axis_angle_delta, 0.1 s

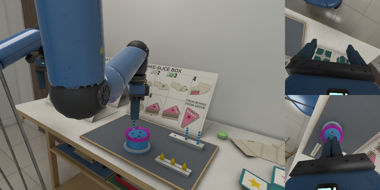R 410 -173 139, 0 0 -100, 84 54 0, 8. L 392 211 187, 0 0 -100, 0 100 0, 94. Base. Camera -149 -434 413, 88 37 -30, 40 -92 4

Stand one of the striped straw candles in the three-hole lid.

right position: -0.1 0.0 -0.1; gripper: 0.7
base: 0.0 0.0 0.0
